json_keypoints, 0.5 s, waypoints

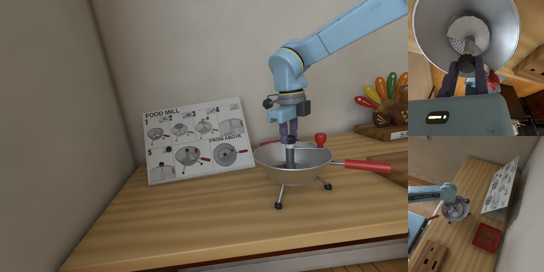R 461 304 164, 1 0 -100, 55 -83 0, 32. Camera -31 531 338, 96 3 -26, -2 -99 -17
{"arm": {"points": [459.5, 303.4, 283.7, 446.5, 325.2, 163.6, 475.1, 282.1, 163.8]}}

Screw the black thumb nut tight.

{"arm": {"points": [459.0, 304.4, 279.6, 442.6, 333.6, 159.2, 478.4, 273.8, 160.0]}}
